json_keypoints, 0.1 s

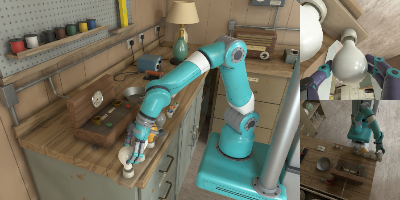R 382 329 984, 32 32 -89, -71 70 0, 51, tips 0 -34 122, 10 31 123, -10 31 123. Camera 89 834 1500, 35 -81 -47, -92 -39 0
{"arm": {"points": [343.8, 290.0, 1090.6, 406.9, 303.9, 983.5, 356.4, 353.4, 983.5], "thumb": [0.0, -34.0, 122.1], "index": [9.7, 31.4, 122.8], "middle": [-9.7, 30.8, 122.7]}}

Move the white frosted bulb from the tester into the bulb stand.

{"arm": {"points": [343.7, 290.1, 1083.5, 401.6, 309.2, 976.4, 361.7, 348.3, 976.4], "thumb": [0.0, -26.6, 121.2], "index": [9.7, 26.3, 122.2], "middle": [-9.7, 25.1, 121.9]}}
